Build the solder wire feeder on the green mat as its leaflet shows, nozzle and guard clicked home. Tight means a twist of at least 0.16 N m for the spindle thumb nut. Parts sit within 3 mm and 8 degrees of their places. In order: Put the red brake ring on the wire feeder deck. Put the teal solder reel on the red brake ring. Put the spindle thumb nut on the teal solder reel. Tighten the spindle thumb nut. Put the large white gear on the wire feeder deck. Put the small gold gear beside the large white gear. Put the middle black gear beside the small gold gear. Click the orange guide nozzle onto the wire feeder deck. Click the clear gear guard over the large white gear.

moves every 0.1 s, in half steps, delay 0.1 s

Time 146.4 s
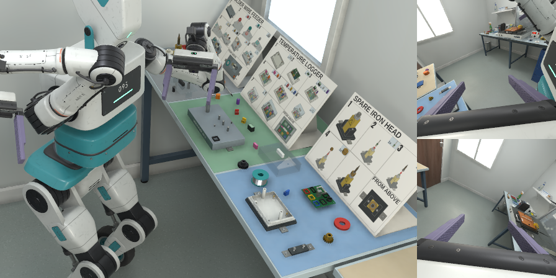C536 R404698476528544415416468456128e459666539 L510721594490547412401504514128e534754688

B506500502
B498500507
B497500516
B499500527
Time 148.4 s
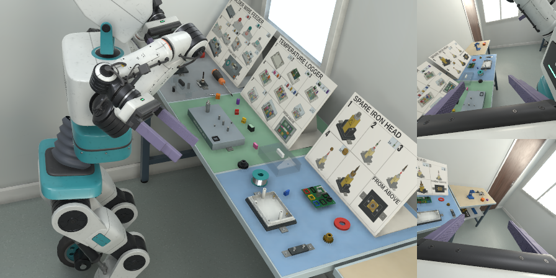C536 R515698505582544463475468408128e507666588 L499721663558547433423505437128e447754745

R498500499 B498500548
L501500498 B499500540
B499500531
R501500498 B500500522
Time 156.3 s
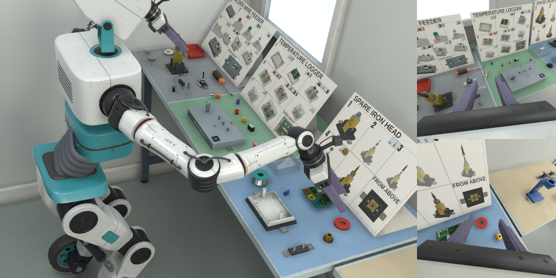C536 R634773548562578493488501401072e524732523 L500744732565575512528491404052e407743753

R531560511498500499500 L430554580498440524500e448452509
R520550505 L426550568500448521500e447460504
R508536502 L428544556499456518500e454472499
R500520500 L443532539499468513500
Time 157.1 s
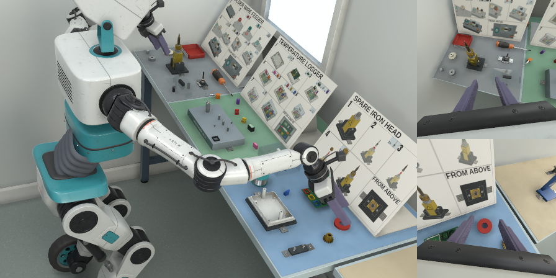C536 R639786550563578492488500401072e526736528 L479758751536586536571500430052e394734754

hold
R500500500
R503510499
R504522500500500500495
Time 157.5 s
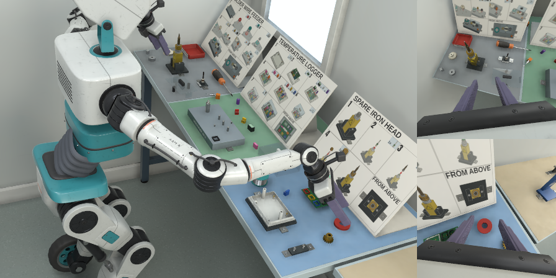C536 R639787550563577492488500401072e526736528 L479758751536586536571500430052e393734754

R503530502
R503534502500500500492
R503530502
R502526501
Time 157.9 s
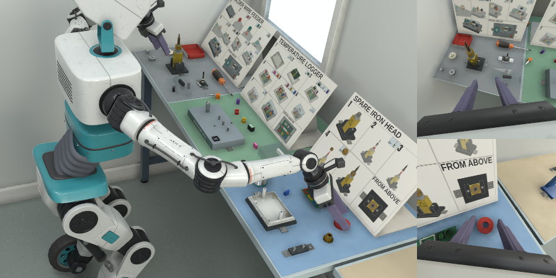C536 R640794550563578492488500401064e527738530 L479758751536586536571500430052e393734754

R500514500
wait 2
R500500500500500500460
R500500500500500500460
R500500500500500500460
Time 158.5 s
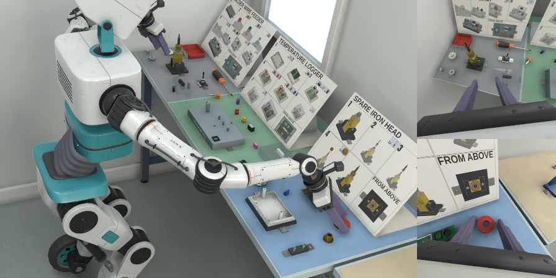C536 R640796550563578492488500401064e527739530 L479758751536586536571500430052e393734754

hold
R500500500500500500460
R500500500500500500490
R500500500500500500490
R500500500500500500490
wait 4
R500482500
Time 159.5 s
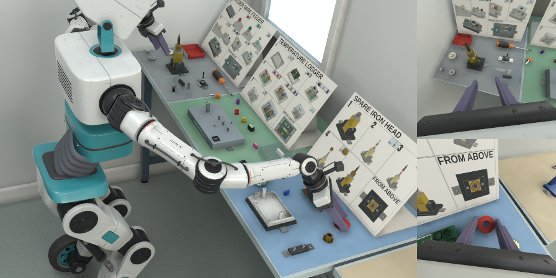C536 R640796550563578492488500401050e527739530 L479758751536586536571500430052e393734754

R498462503
R487438514
R477426528
R462434550500498500500
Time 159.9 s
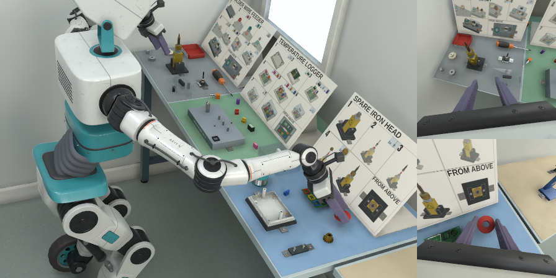C536 R637783553563577492488500401050e526735528 L479758751536586537571500430052e393734754

R449454568500494500500
R442474575500482500500
R440488579501474503500
R437496584501474503500e490490485
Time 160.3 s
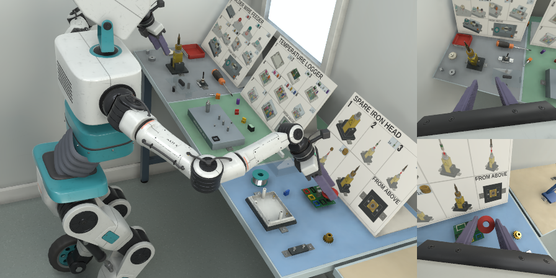C536 R625776569564577500500500400050e524734523 L479758751536586536571500430052e393734754

R434498589502478501500
R433496591502480501500
R433496588499480502500
R433494588499482502500
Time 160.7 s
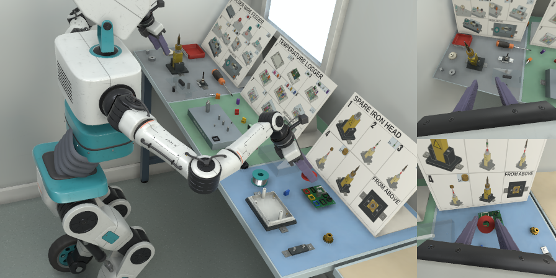C536 R610775589563577510515500401050e523733523 L479758751536586536571500430052e394734754

R433494588502482501500
R432494590502482501500
R433496588499482502500
R433494588500480500500e522504534
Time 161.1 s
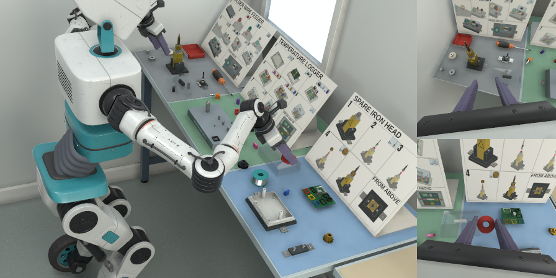C536 R595774608561577518528500404050e526735528 L479758751536586537571500430052e394734754

R433494588500480500500
R433494588500482500500
R433494588501482503500
R431494587501482503500
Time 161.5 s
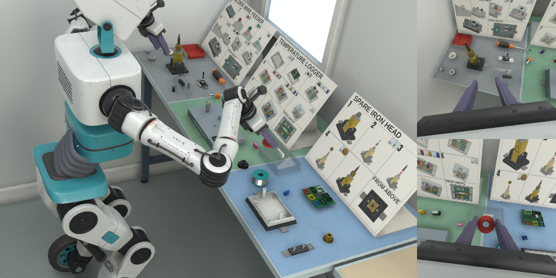C536 R580772627557577526542500409050e532737537 L479758751536586537571500430052e394734754

R431494587500482500500
R433494588500480500500
R433494588502480501500
R431494587502482501500e518500573
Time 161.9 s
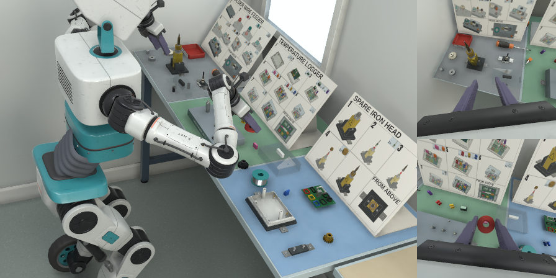C536 R565771647553578535554500416050e537740552 L479758751536586537571500430052e394734754

R431494587500482500500
R431492587500482500500
R431494587500482500500
R431494587500480500500
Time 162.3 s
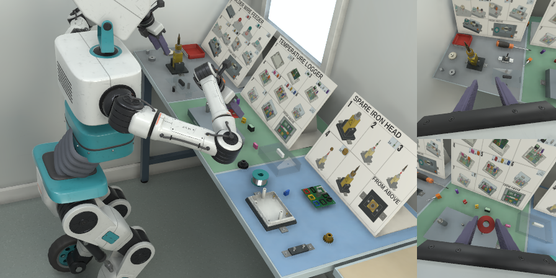C536 R550769666548578541565500424050e539740570 L479758751536586537571500430052e394734754

R433494584502480501500
R441494574502478501500
R448498562501478498500
R456502551503486499500
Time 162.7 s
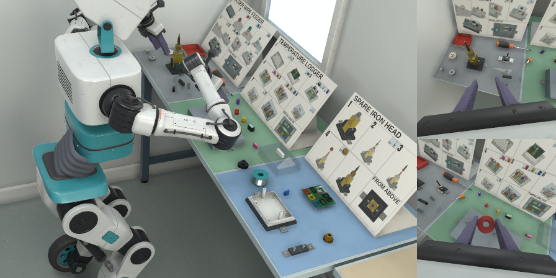C536 R536768683541578548576500436049e538739585 L479758751536586537571500430052e394734754

R467508541502494501490
R477516531500498500490
R485520521500500500490
R489518512
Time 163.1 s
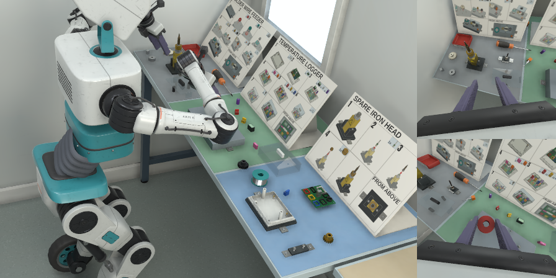C536 R531771690539577549578500437049e536741592 L479758751536586537571500430052e394734754

R494514506
R498508503
R499504502
hold
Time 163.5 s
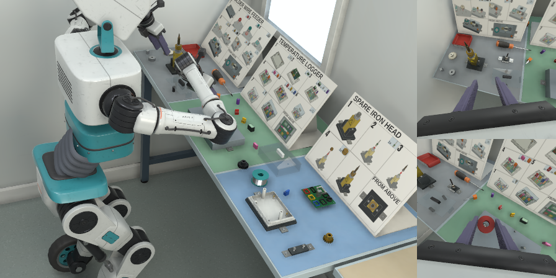C536 R530773691539577550578500437049e536742593 L479758751536586536571500430052e394734754

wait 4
R499500502
R495502504
R495506504
R499510502
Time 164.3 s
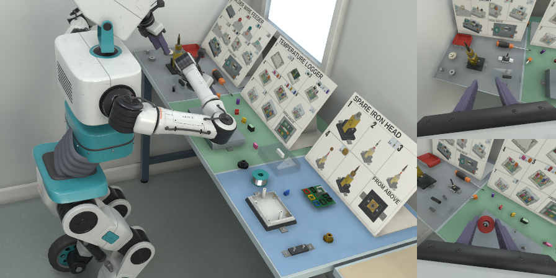C536 R529774691539577550578500437049e535742594 L479758751536586536571500430052e394734754

R502514501
R501518498
R501522498
R500526500
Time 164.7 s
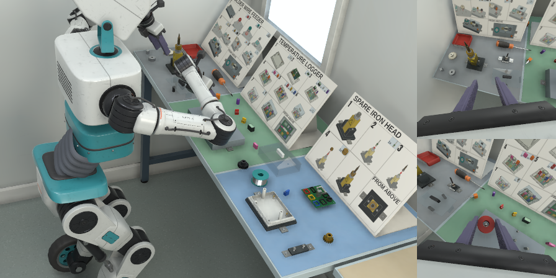C536 R529777691539577550578500437049e535744593 L479758751536586536571500430052e394734754

R500528500
R500540500
R502528501
R502524501
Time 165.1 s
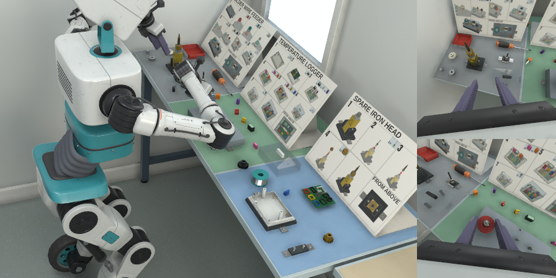C536 R529783691539578549578500437049e534747592 L479758751536586536571500430052e394734754

R502522501
R502518501
R502512501
R502508501
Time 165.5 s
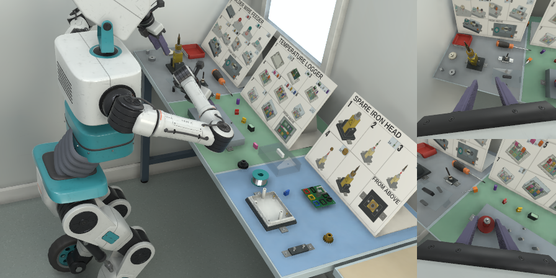C536 R529787691539577550578501437049e534749591 L479758751536586537571500430052e394734754

R502510501
hold
hold
hold
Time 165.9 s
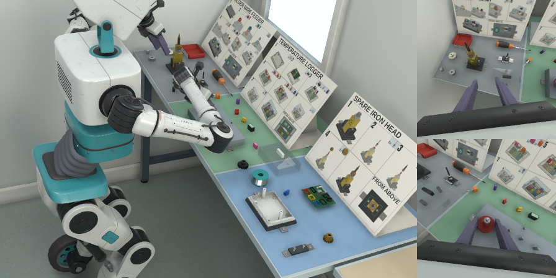C536 R529787691540577550578501437049e534749591 L479758751536586537571500430052e394734754

R500504500
R501502498497500501514
R501500498
hold
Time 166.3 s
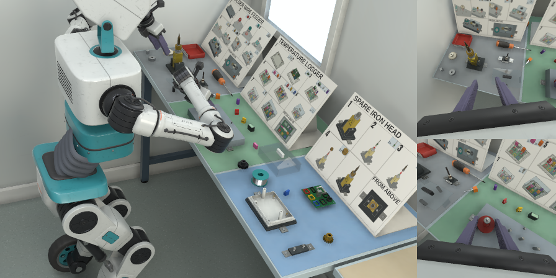C536 R529787691540577550578500438049e534749591 L479758751536586536571500430052e394734754

hold
hold
hold
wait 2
R500484500
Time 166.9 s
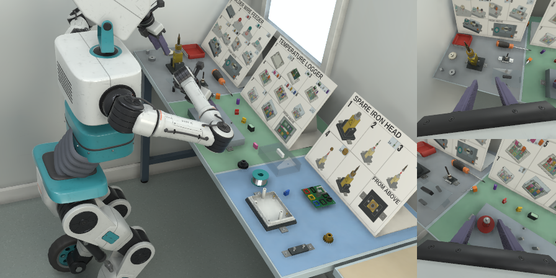C536 R529787691540577549578500437063e534749591 L479758751536586536571500430052e394734754

R500464496500500500515
R508444482
R518434464500502500500
R532450437499512502500e518470457
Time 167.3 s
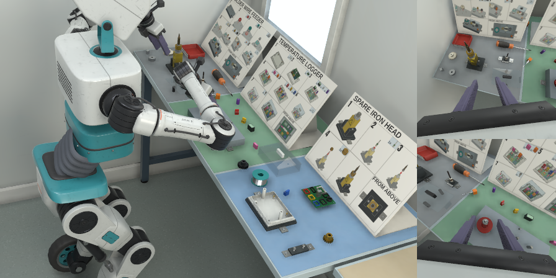C536 R531778688540577549578500437063e536744589 L479758751536586536571500430052e394734754

R542476416498522503500e515478446
R547494407496524502500e511494433
R551504405496522502500e506502422
R549508404498520503500e502500413
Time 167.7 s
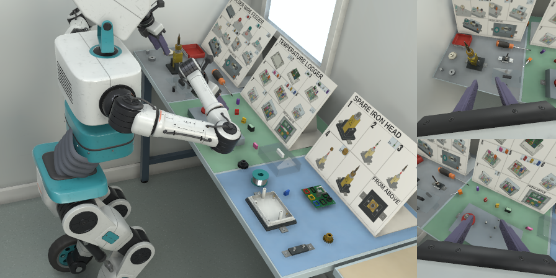C536 R540773670545579542568500427078e539742574 L479758751536586536571500430052e393734754

R547510403498520503500
R549508404496520502500
R549508404496520502500
R548508401496520502500
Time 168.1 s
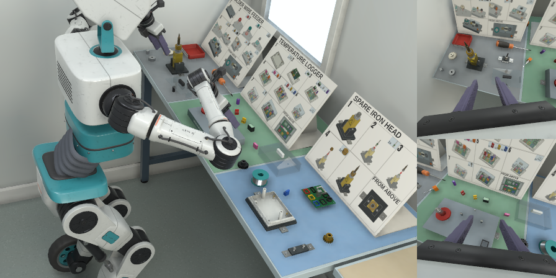C536 R551775649549580534556501417078e537741554 L479758751536586536571500430052e393734754

R547506403496520502500
R547506403498522503500
R549506404498522503500
R547508403498520503500
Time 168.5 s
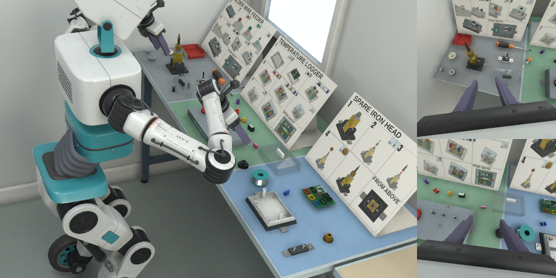C536 R561776627552582525542501409078e530738535 L479758751536586536571500430052e393734754

R546508404498520503500
R540506415498522503500
R534508430498524503500
R531514439499516502500
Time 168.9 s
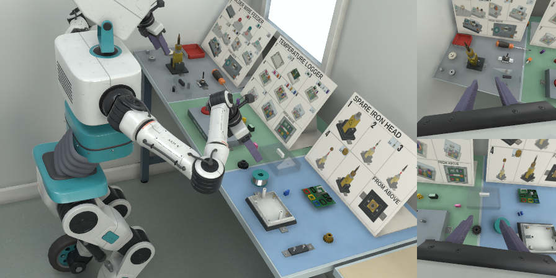C536 R571778607553584516527501404078e523735523 L479758751536586536571500430052e393734754

R527518446
R517524463
R507526483
R503520495
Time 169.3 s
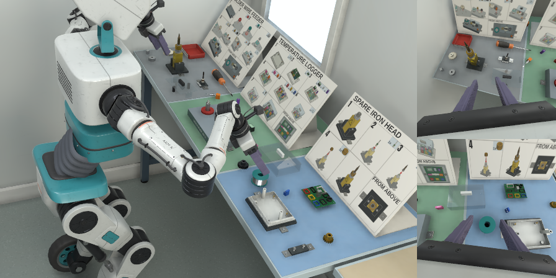C536 R575782597553584513523501403078e518733517 L479758751536586536571500430052e394734754

R502510497
hold
hold
hold
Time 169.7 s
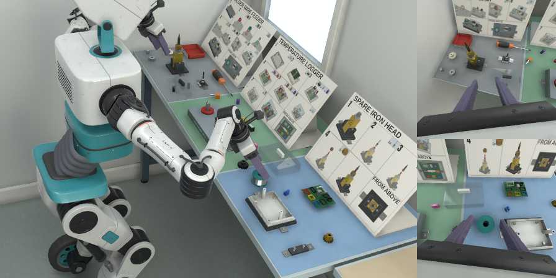C536 R576784597553584513523501403078e518733517 L479758751536586536571500430052e394734754

R503514499
R506528501500500500495
R507536500
R504538500500500500492e501504503
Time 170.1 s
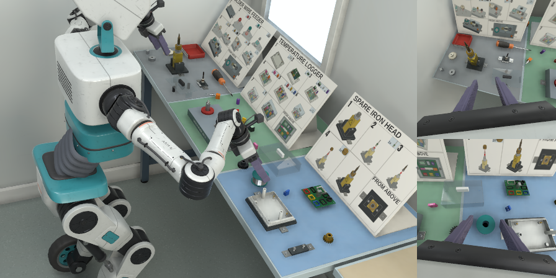C536 R577789597553584513523501403078e518734517 L479758751536586536571500430052e394734754

R502536501e502502504
R502528501
R500518500
hold
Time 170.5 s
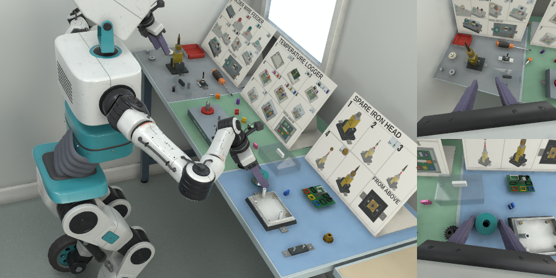C536 R577796597553584513523500403070e518735517 L479758751536586536571500430052e394734754

hold
R500500500500500500460
R500500500500500500460
R500500500500500500460
R500500500500500500460
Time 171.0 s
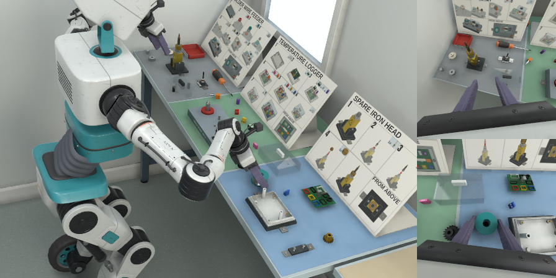C536 R577796597553584513523501403056e518735517 L479758751536586536571500430052e394734754

R500500500500500500490
R500500500500500500490
R500500500500500500490
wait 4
R500482500
R499460502
R494434515
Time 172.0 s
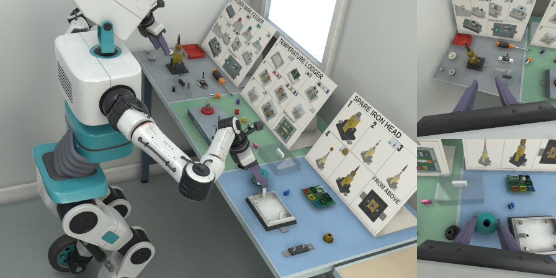C536 R577792597553584513523501403056e518734517 L479758751536586536571500430052e394734754

R485420530
R472428556500496500500
R462446577500490500500
R456466592500480500500
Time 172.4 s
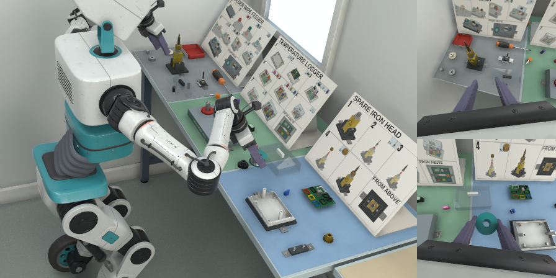C536 R571777608552584515526500404056e525735526 L479758751536586537571500430052e394734754

R453480597500472500500
R450488598500472500500
R449488600501476498500e535508578
R449488600501480498500e534502585
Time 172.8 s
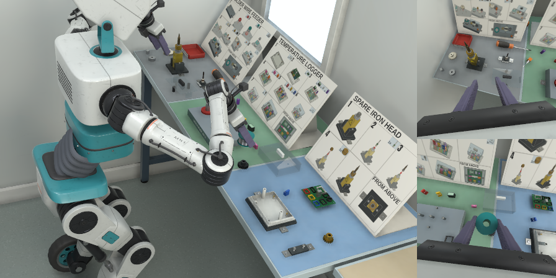C536 R560774630549584524545500411056e534738542 L479758751536586537571500430052e394734754

R452488599502480501500
R452488599502478501500
R450486598502480501500
R448486597500480500500
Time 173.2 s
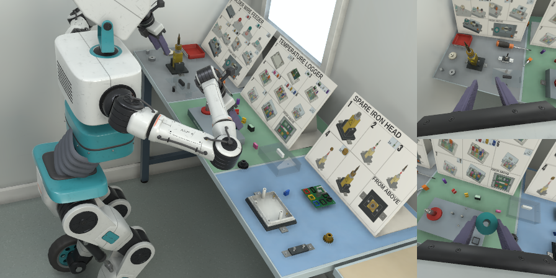C536 R550772652544584531558500418056e539739562 L479758751536586537571500430052e394734754

R448488597501478498500
R450488598503478499500
R451486596502480501500
R454488587502476501500
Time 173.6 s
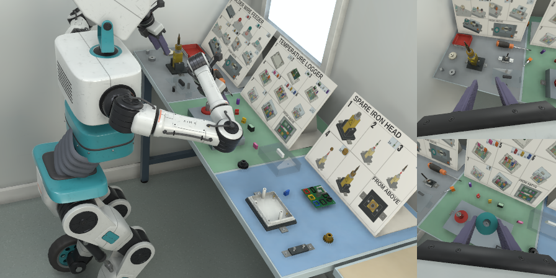C536 R539769674538584538570500428056e539737582 L479758751536586537571500430052e394734754

R459492575503474499500
R468498560503482499500
R476504546
R483512534
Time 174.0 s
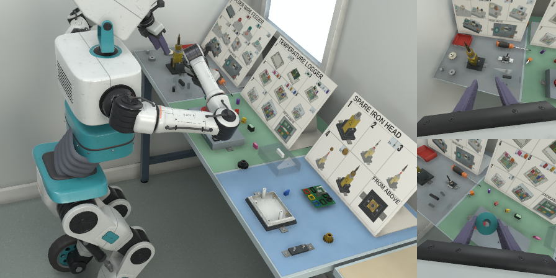C536 R531769688533584543579501438056e537737593 L479758751536586537571500430052e394734754

R489518523
R495518513
R496512507
R498504503
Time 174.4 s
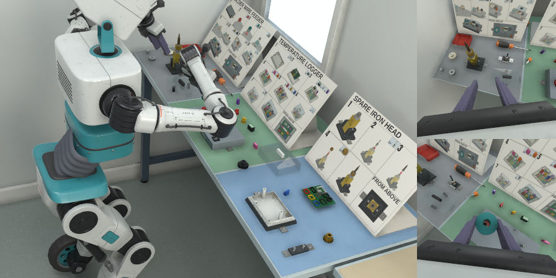C536 R530773691533584543578501438056e536738596 L479758751536586536571500430052e394734754

R499500502
hold
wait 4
R500502500
R500506500
